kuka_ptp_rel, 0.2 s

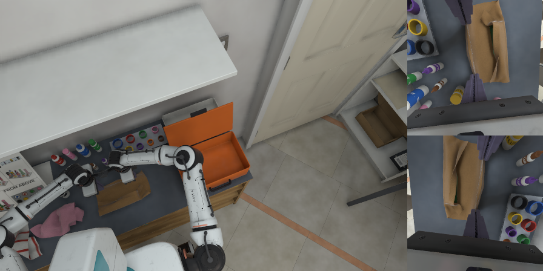R joints 97 13 -115 81 99 -67 -23, 502 -48 57, 4 0 -100, 100 -2 4, 2. L joints 92 24 -107 86 91 -73 -29, 504 108 57, 3 0 -100, -100 2 -3, 2. Torso joints 353. Base. Camera 63 -234 1281, 38 -15 -91, -38 -93 -1

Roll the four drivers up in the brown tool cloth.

R: PTP_REL {A1 2.50, A2 1.22, A3 -0.32, A4 4.83, A5 -0.49, A6 0.53, A7 3.37}
R: GRIP(3.0)
L: PTP_REL {A1 1.98, A2 2.20, A3 0.02, A4 5.70, A5 -1.33, A6 0.03, A7 3.65}
L: GRIP(3.4)
